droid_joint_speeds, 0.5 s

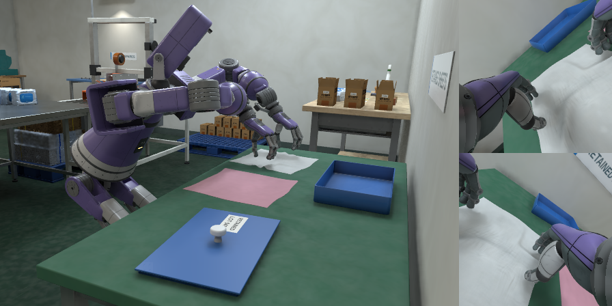R joints 138 3 -98 101 62 -95 109, 516 98 42, 5 -2 -100, 98 -19 6, 50, tips 15 14 124, 21 80 126, 4 79 125, -12 80 121. L joints 2 118 25 116 77 -36 44, 551 286 42, 5 -1 -100, -98 19 -5, 50, tips 15 -14 124, 21 -79 125, 4 -79 125, -13 -80 121. Torso joints 247. Base. Camera 934 -1225 386, -38 90 -24, 92 39 3

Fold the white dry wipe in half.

[-0.05, -0.01, -0.09, 0.00, -0.07, 0.06, 0.06, 0.48, 0.000, 0.000, 0.000, 0.000, 0.000, 0.000, 0.000, 0.000, 0.000, 0.000, 0.000, 0.000, -0.13, 0.00, 0.00, 0.00, -0.20, 0.07, 0.15, 0.48, 0.000, 0.000, 0.000, 0.000, 0.000, 0.000, 0.000, 0.000, 0.000, 0.000, 0.000, 0.000, 0.000, 0.000, 0.000, 0.000]
